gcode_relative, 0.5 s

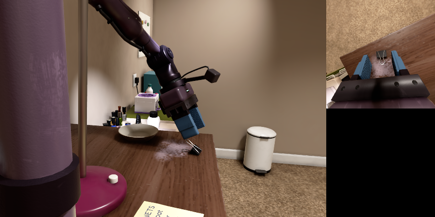R 472 -272 63, -12 -48 -87, -97 25 0, 52. Camera -114 -268 260, 96 11 -25, 13 -99 3

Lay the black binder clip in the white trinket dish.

G91 G1 X-2.2 Y-10.8 Z-29.8
